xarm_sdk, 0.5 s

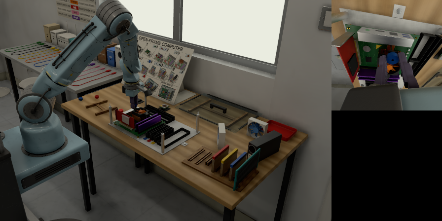R 485 -25 84, 1 0 -100, 94 35 1, 21. Base. Camera -375 -1029 742, 65 60 -46, 68 -73 0
arm.set_servo_cartesian([484.6, -25.3, 83.5, 179.7, 0.2, 110.3])
arm.set_gripper_position(251)
base.move(0.0, 0.0, 0.0)

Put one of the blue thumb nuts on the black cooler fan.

arm.set_servo_cartesian([485.0, -17.6, 81.5, 180.0, -0.1, 66.6])
arm.set_gripper_position(195)
base.move(0.0, 0.1, 0.0)
